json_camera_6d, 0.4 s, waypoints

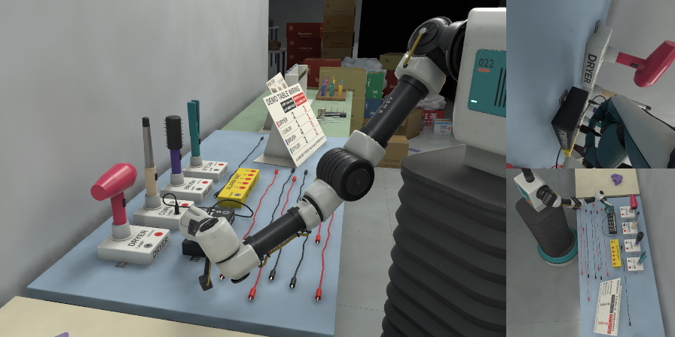R -112 153 1093, 31 6 95, -93 -16 32, 0, tips 16 35 106, 19 56 108, 7 45 63, -11 43 56, -22 42 51. Base. Camera 1379, 0 -94 -34
{"arm": {"position": [-0.112, 0.153, 1.093], "rotation": [-0.173, 0.985, -0.010, -0.934, -0.161, 0.319], "gripper": 0.000, "thumb": [0.016, 0.035, 0.106], "index": [0.019, 0.056, 0.108], "middle": [0.007, 0.045, 0.063], "ring": [-0.011, 0.043, 0.056], "little": [-0.022, 0.042, 0.051]}, "base": [0.000, 0.000, 0.000]}

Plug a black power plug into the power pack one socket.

{"arm": {"position": [-0.112, 0.160, 1.094], "rotation": [-0.161, 0.987, 0.015, -0.937, -0.157, 0.310], "gripper": 0.000, "thumb": [0.021, 0.054, 0.095], "index": [0.023, 0.038, 0.094], "middle": [0.007, 0.045, 0.062], "ring": [-0.011, 0.043, 0.056], "little": [-0.022, 0.042, 0.051]}, "base": [0.000, 0.000, 0.000]}
